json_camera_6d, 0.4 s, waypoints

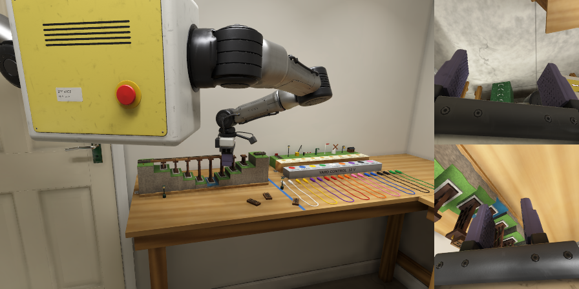R 41 67 1029, 0 97 23, -15 23 -96, 37. L -555 -365 844, 0 97 24, 99 3 -16, 94. Base. Camera 444, 0 -97 -24
{"right": {"position": [0.041, 0.067, 1.029], "rotation": [0.988, 0.035, -0.147, -0.152, 0.232, -0.961], "gripper": 0.037}, "left": {"position": [-0.555, -0.365, 0.844], "rotation": [0.162, -0.233, 0.959, 0.987, 0.035, -0.159], "gripper": 0.094}, "base": [0.000, 0.000, 0.000]}

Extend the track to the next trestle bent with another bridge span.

{"right": {"position": [0.107, 0.140, 0.982], "rotation": [0.785, 0.147, -0.601, -0.619, 0.188, -0.763], "gripper": 0.037}, "left": {"position": [-0.555, -0.365, 0.844], "rotation": [0.162, -0.233, 0.959, 0.987, 0.036, -0.158], "gripper": 0.094}, "base": [0.000, 0.000, 0.000]}
